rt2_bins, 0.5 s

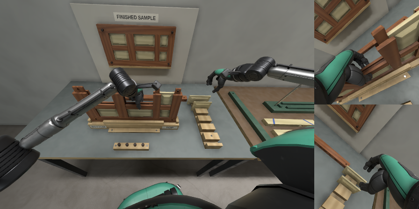R 465 -459 991, 18 -2 -98, 97 -13 18, 39, tips 15 20 124, 24 74 125, 7 73 125, -10 40 66, -21 39 60. L 486 -65 945, -6 -1 -100, -95 31 6, 21, tips 15 -32 124, 22 -69 125, 3 -68 122, -10 -40 66, -22 -39 60. Base. Head -18 41. Camera 122 -26 1325, 65 -23 -72, -31 -95 3

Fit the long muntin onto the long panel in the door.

0 128 128 128 128 128 128 195 129 140 126 128 122 127 129 123 127 128 128 126 128 128 126 128 128 128 128 128 128 189 128 142 132 128 121 129 127 121 130 128 128 128 128 128 128 128 128 128 128 128
